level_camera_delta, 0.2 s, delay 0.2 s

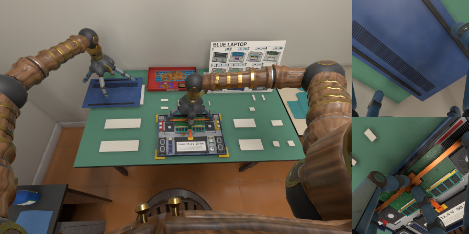R 76 777 467, 0 100 0, 3 0 -100, 12, tips 0 -16 177, 119 0 175, 0 16 177, -119 0 175. L -394 725 692, 0 100 0, 3 0 -100, 186, tips 0 103 179, 144 0 159, 0 -103 179, -144 0 159. Base. Head -10 58. Camera 816, 0 85 52, 100 0 0

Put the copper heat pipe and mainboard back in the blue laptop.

R500505499500500500488t500513492i497500502m500480487r503500501 L500500500500500500501t500500500i502500498m500500500r498500498 B500500500
